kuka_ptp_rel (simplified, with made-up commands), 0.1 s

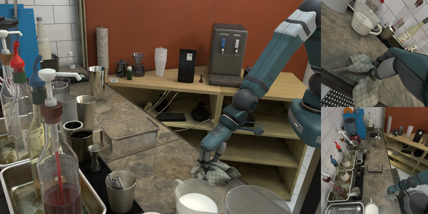R joints -42 33 112 -5 1, 457 394 918, 6 4 -100, 75 66 7, 0, tips 21 41 124, 22 56 127, 7 48 124. Torso joints 622. Camera 502 1145 1445, 14 -90 -41, -98 -18 5

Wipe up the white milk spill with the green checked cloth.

PTP_REL {A1 0.87, A2 1.39, A3 -2.26, A4 0.49, A5 0.27}
